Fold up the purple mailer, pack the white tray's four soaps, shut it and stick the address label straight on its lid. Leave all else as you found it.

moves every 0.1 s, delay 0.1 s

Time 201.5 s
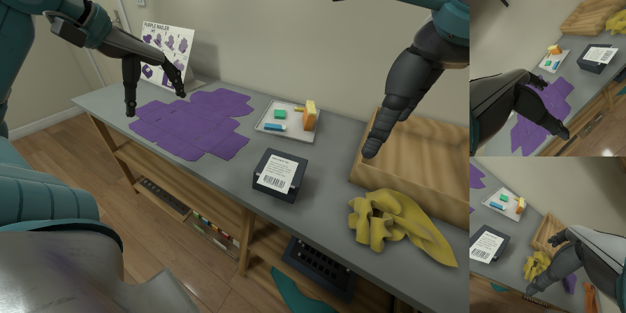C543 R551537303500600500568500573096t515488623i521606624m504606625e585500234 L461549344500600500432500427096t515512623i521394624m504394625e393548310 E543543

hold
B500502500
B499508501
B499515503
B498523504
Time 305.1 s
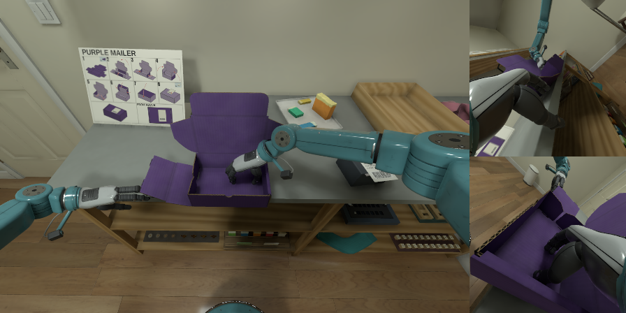C548 R509634341499600501400499509052t515513624i521580626m504580625e586562299 L425636323551582527417555488072t515494626i521408626m504406626e380582246 E500549

L517477506498502503500t500497500i500503500m500502500
L519478506498502503500t500498500i500502500
Rt501502500i500501500 L520479506498503504500t500497500i500502500
Ri500501501m500499500 L522481507497504504500t500499499m499501499
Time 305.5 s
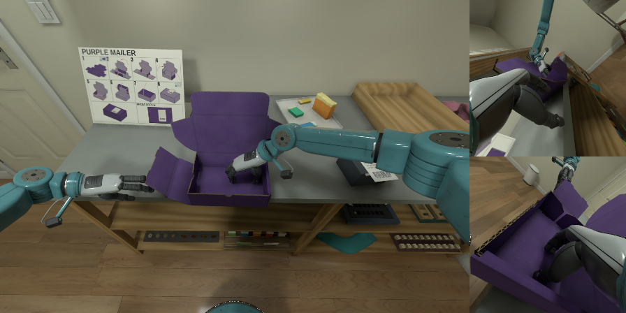C548 R509634341500600501400500510052t515513625i521579625m504581625e586561300 L432625324548585524415551489067t515492626i521411626m505408626e378577247 E500549

L525483508495505503500t500497499i500502499m499502499
L528485508495505502500t500499499
L528486508495505502500t500495499i500505499m500504500
L529489507495505503500t500495499i500505500m500505500e510499523
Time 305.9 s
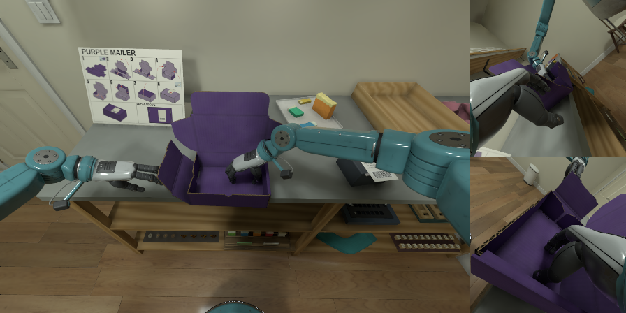C548 R509634341500600501400500510052t515513625i521580626m504580625e586561299 L442618327545588516412547492062t515489625i521413626m504411625e379576254 E500549

L530492507494504503500t500493499i500507500m500506500
Rt501502500 L531495506495504502500t500494499i500506500m500506500
L532497506496504501500t500493499i500507499m500506500
Ri501500500 L533500506497503501500t500492499i500507499m500506500
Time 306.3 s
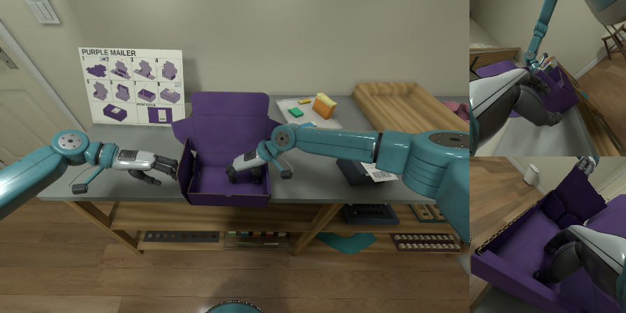C548 R509634341500600501400499510052t515513625i521580626m504580625e586561299 L454615329543590506410543495049t515482624i521420626m504418625e384577264 E500549

L534503505t500493499i500507499m500505499
Rt501502499 L533508504499501501500m500503500
Ri500500499 L529512502500501503500t500506501i500494501m500498501
L522515501500500508500i500489502m500497502
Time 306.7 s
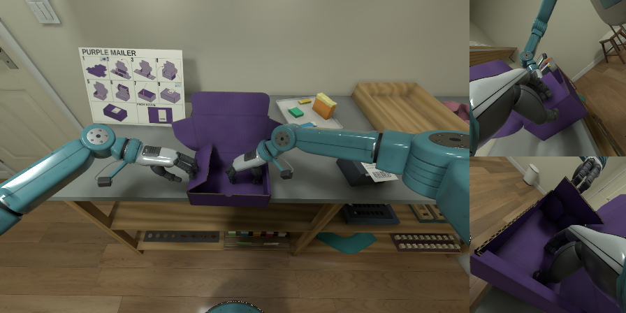C548 R509634341500600501400499510052t515513624i521580626m504580625e586561300 L467615331542591502409542496030t515475623i521433623m504427624e392580271 E500549

Rt501503500m500501500 L514513500500500515500i500489502m500499501e506491514
L508510501499500518500i500496502
Ri500500501 L507510501499500520500i500501501
Rt501503501 L505508501499500516500t500495500i500503499
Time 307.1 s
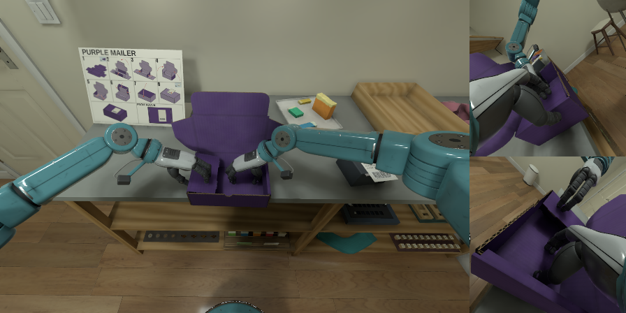C548 R509635341499600501400499510052t515513624i521580625m504580625e586562299 L473620331525597501403525496045t515483624i521422626m504425625e395578277 E500549

L502504501500500508500t501491500i500505499m500501500
L501503500t500490499
hold
Lm500502500
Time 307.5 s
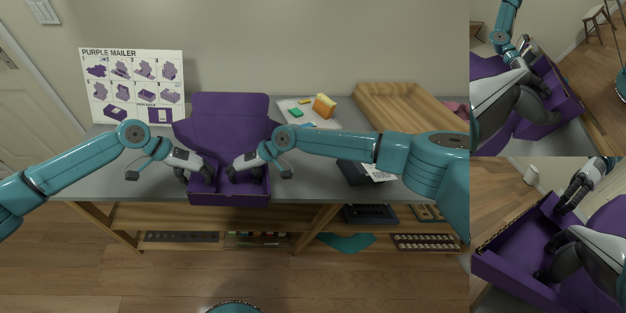C548 R509634341499600501400499510052t515513624i521580626m504581625e586562299 L474622331510599501401510496043t515483625i521426625m504424625e397576281 E500549

Ri500501500
Rt501503500 L502504500499500503500
L503508500499501510500
L504511500499502516500
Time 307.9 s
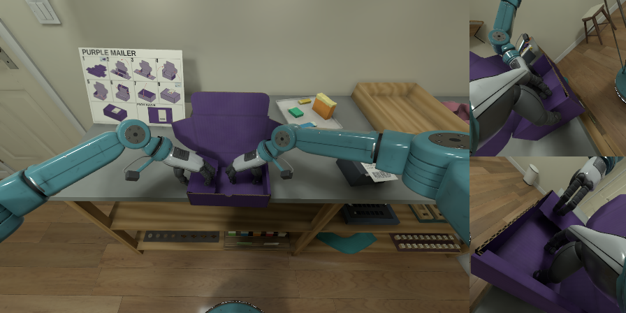C548 R509634341499600501400499510052t515513624i521580626m504581625e586562299 L474622331509600501400509496042t515482624i521427625m504425625e398575281 E500549

L504513500499502518500
L503512500499502515500t501491499
L501510500499501510500t501490499i500501500m500501500
L499509500499500505500t501489499i500502500
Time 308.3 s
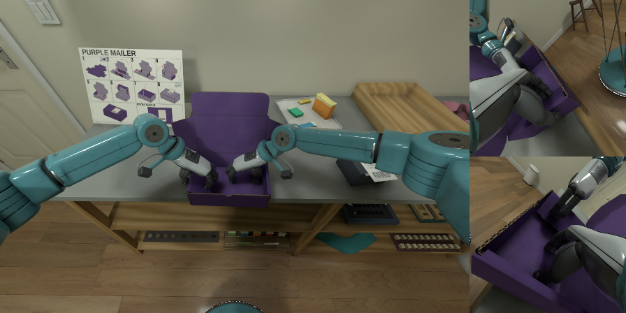C548 R509634341499600501400499510052t515513624i521580625m504581625e586562299 L474625331486599500401486499041t515482624i521427625m504426625e404573287 E500549

L498509500500500503500t501487498i500504499m500503499
L498508500500500501500t501487498i500505499m500504499
Ri499501499 L498506500499500499500t501487498i500505499m500505499
L497505500499499497500t501487498m500505500
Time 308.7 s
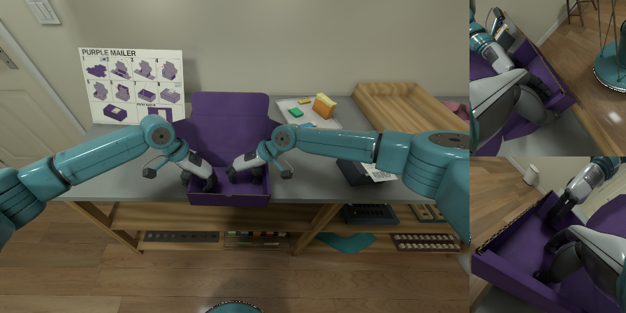C548 R509634341499600501400499510052t515513624i521580625m504581625e586562299 L473628331480598501402480499034t515478624i521430625m504428624e405573288 E500549

L497503500500499495500t501487497i500505499
Ri500500501 L496501500500500494500t501486497i500506499m500505500
Rt502503501 L496500500500500494500t501486497i500507499m500506499
L496500500500499493500t502486497i500508498m500506498
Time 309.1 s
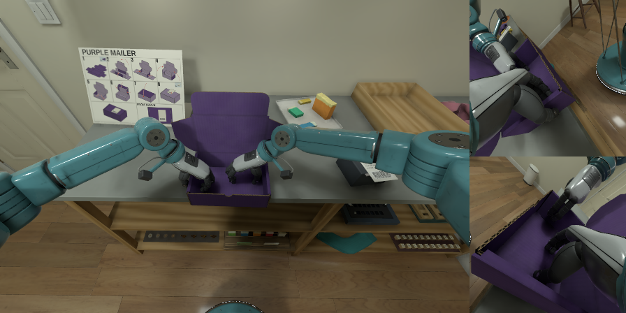C548 R509634341500600501400500510053t515513624i520581625m504581625e586562299 L471629331485599500401485498025t515472623i521433624m504431625e402574286 E500549

Ri501499500 L496499500500499491500t502486496i500508498m500506498
L495499499500500490500t502485496i500510497m500507498
Rt501503500 L495499499500500490500t502485496m500508498
L496499500500500492500t502484496i499511497m500508498
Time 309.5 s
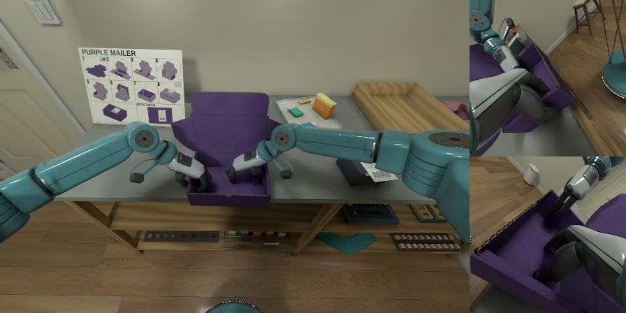C548 R509634341500600501400500510052t516514625i521580626m504581625e586561299 L470628331497600501400497497019t515468623i521435624m504434624e399575282 E500549

L497499501t502484495i499512496m500509497
Rt501502499 Lt502483494i499514496m501510496
Lt502482494i499516495m501512496
hold
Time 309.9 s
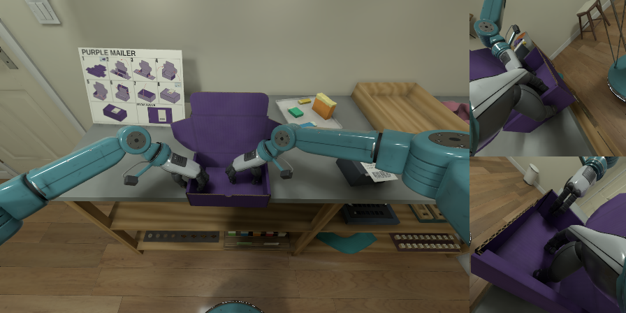C548 R509634341500600501400500510051t516514625i521580625m504581625e586561299 L469628331504600501400504497017t515466623i521435624m504434625e397576280 E500549

Rt501501500 Lt503480492i499517494m500512495
Rt500501500 Lt503478491m500512495
Rm500499500 Lt503476491i500517494m500513495
Ri499500500 L499500501500499499500
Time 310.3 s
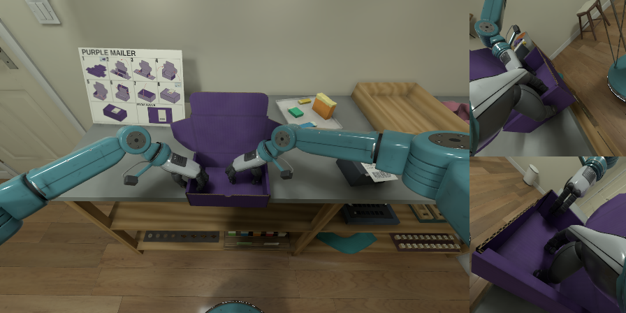C548 R509634341499600501400499510051t516514624i521580625m504581625e586562299 L469628331504600501400504497016t515466623i520436624m504435625e397576280 E500549

Rt500501501 Lt504475490i500518493
L500500501500500500500t504474489i499518493m501513495
Rt500501501 Lt504474489i499518493m501512495
Lt503474488m500510495
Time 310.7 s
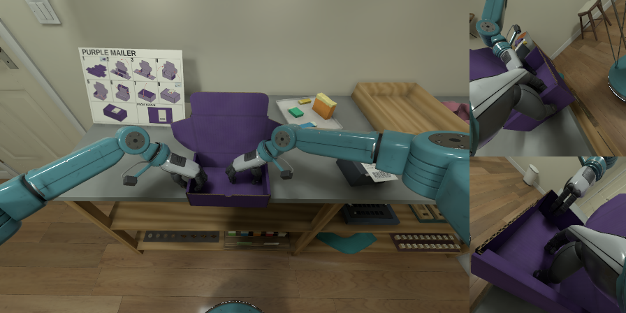C548 R509634341499600501400499510052t515514624i521580625m504580625e586562299 L469628331504600501400504496007t515463623i521442623m504440624e397576279 E500549

Ri501500500 L502499500t503474488m500509496
Rt500501500 Lt502478491i499511496m500507497
Lt502484494i499507498m500505498
Lt501487495i499505498
Lt501491497i499504499m500503499
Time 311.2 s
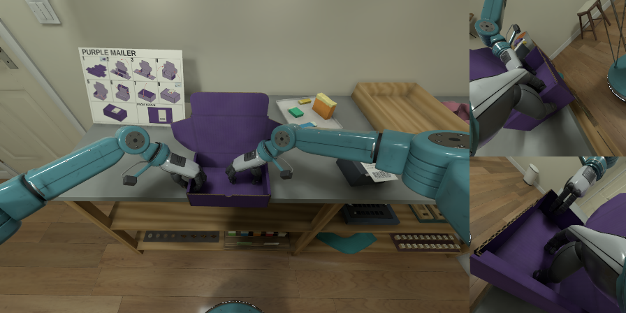C548 R509634341500600501400500510052t515513624i521580625m504580625e586561299 L469628331504600501400504497005t516462623i522443624m504442624e397576279 E500549

L501500501t500496499i500502499m500501499
Lt500499500i501500500m501500500
hold
L501500500m500501500
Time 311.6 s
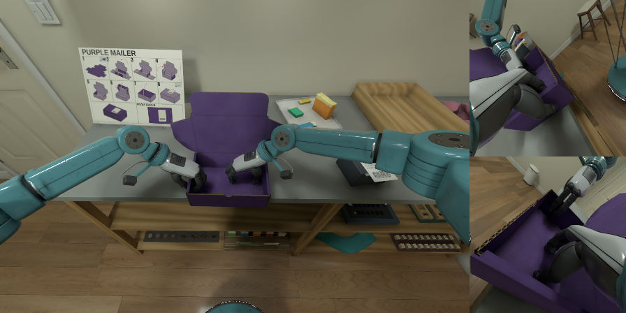C548 R509634341500600501400499510052t515514624i521580625m504580625e586562299 L469628331504600501400504497007t515464623i522442624m504441624e397576279 E500549

hold
Ri499500500
Li499502499
R500497499 Lt500496498
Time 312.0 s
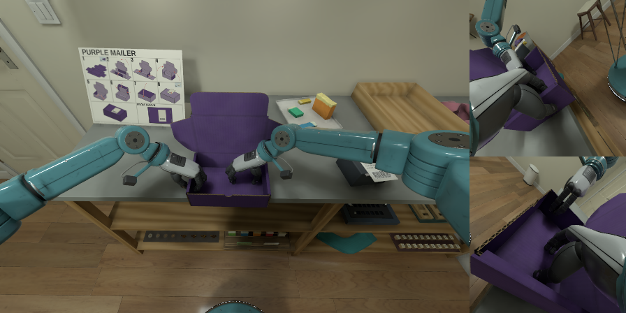C548 R509634341500600501400499510052t515514624i521580625m504580625e586562299 L469628331504600501400504497008t515464624i522442624m504441624e396576279 E500549

R497478499500499500500t501513498i500492499m500496499 Lm500502499
R491458501t502526494i500483497m500491498e502473506 Lt500495498
R486450503500500500500t503539488i500474494m500486497 Lt500500501i499497501m500499500
R482456504500501500500t499496502i500501501m500499501 Lt500497500i499499501m500500501
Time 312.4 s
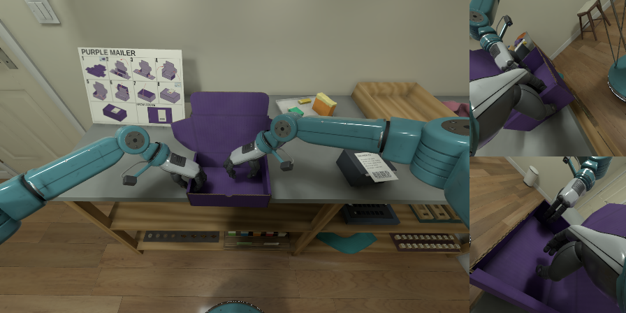C549 R507623341500600501400500509026t516531621i521569624m504574624e587556300 L469628330504600501400504497007t515463623i521442624m504441624e396576279 E500549

R480466504t498487505i500506503m500503502 Lt501493499i499502500m500502500
R479478504500501500500t499489505i500504503m500500502 Lt501493498
R479489504t499494502i500501501m500499501 Lt501495498i500503499
R478496504t500500501i500497500m500495500 Lt500497499i500501500
